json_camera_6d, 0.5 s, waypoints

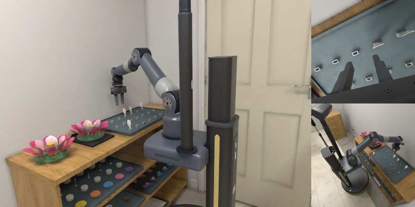R -258 -2 1570, 5 98 20, 64 -19 74, 41. Base. Camera 468, -4 -97 -22
{"arm": {"position": [-0.258, -0.002, 1.570], "rotation": [-0.766, -0.090, 0.636, 0.640, -0.191, 0.744], "gripper": 0.041}, "base": [0.000, 0.000, 0.000]}

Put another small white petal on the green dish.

{"arm": {"position": [-0.239, 0.001, 1.613], "rotation": [-0.832, -0.071, 0.550, 0.551, -0.207, 0.808], "gripper": 0.041}, "base": [0.000, 0.000, 0.000]}
